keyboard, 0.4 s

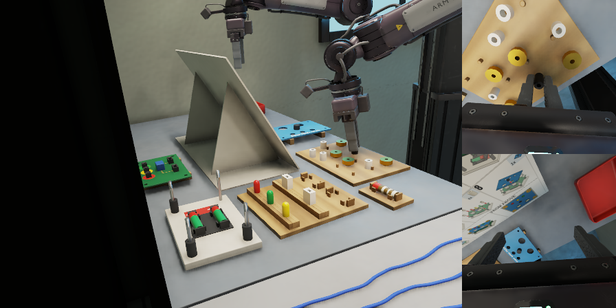R 16 110 1054, 0 100 0, 10 0 99, 110. L 265 291 760, 15 98 -8, 46 0 89, 15. Base. Camera 322, -3 36 93, 100 9 0

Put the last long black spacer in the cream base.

L> r6 x15
